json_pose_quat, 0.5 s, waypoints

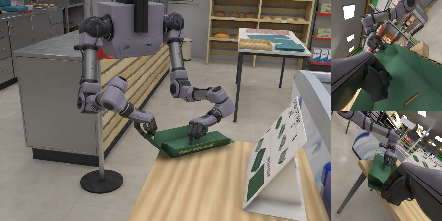R 489 -181 73, 6 20 -98, 28 93 21, 0, tips 15 36 123, 21 49 123, 5 52 124, -11 40 61, -27 38 56. L 532 17 13, 18 -46 -87, 11 89 -44, 0, tips 21 -44 80, 21 -50 125, 5 -43 74, -11 -40 66, -27 -38 60. Base. Camera 1658 -868 693, -78 51 -35, 54 84 3
{"right": {"position": [0.489, -0.181, 0.073], "rotation": [0.016, 0.146, 0.983, 0.106], "gripper": 0.000, "thumb": [0.015, 0.036, 0.123], "index": [0.021, 0.049, 0.123], "middle": [0.005, 0.052, 0.124], "ring": [-0.011, 0.040, 0.061], "little": [-0.027, 0.038, 0.056]}, "left": {"position": [0.532, 0.017, 0.013], "rotation": [0.101, 0.034, 0.967, -0.232], "gripper": 0.000, "thumb": [0.021, -0.044, 0.080], "index": [0.021, -0.050, 0.125], "middle": [0.005, -0.043, 0.074], "ring": [-0.011, -0.040, 0.066], "little": [-0.027, -0.038, 0.060]}, "base": [0.000, 0.000, 0.000]}

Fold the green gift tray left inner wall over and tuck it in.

{"right": {"position": [0.489, -0.169, 0.074], "rotation": [0.015, 0.145, 0.984, 0.106], "thumb": [0.016, 0.048, 0.119], "index": [0.021, 0.045, 0.121], "middle": [0.005, 0.043, 0.120], "ring": [-0.011, 0.041, 0.057], "little": [-0.027, 0.038, 0.053]}, "left": {"position": [0.529, 0.017, 0.006], "rotation": [0.098, 0.033, 0.968, -0.229], "thumb": [0.021, -0.044, 0.081], "index": [0.021, -0.052, 0.125], "middle": [0.005, -0.043, 0.075]}}
